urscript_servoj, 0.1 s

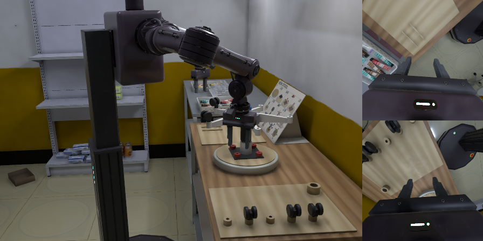R joints 109 91 -131 125 -70 -11 -102, 315 -357 228, 2 5 -100, -68 73 3, 52. L joints 104 55 -128 78 -66 13 -135, 520 417 253, 0 0 -100, -93 -37 0, 59. Torso joints 849. Base. Camera -298 -1377 693, 34 89 -30, 93 -37 -3
servoj([1.9023, 1.5920, -2.2798, 2.1773, -1.2156, -0.1838, -1.7776]) # right
rq_move(134) # right
servoj([1.8207, 0.9654, -2.2274, 1.3689, -1.1509, 0.2237, -2.3553]) # left
rq_move(118) # left
set_torso([0.849])
set_base([0.000, 0.000, 0.0000])

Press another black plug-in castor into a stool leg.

servoj([1.6987, 1.6779, -2.1861, 2.0471, -1.0986, -0.1891, -2.1560]) # right
servoj([1.8140, 0.9618, -2.2283, 1.3639, -1.1450, 0.2236, -2.3549]) # left
set_torso([0.852])
